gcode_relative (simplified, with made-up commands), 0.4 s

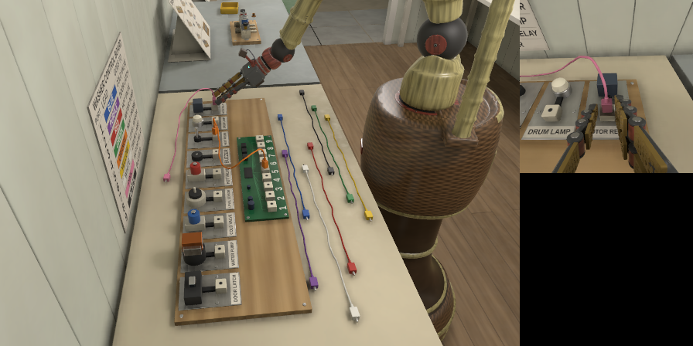R 706 -132 64, 78 24 -58, 29 -96 -1, 27. Base. Camera 345 1217 807, 13 -78 -62, -99 -15 -1

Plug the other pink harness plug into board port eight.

G91 G1 X-15.7 Y-3.7 Z21.7 A-0.9 B-0.5 C1.3 S27.1
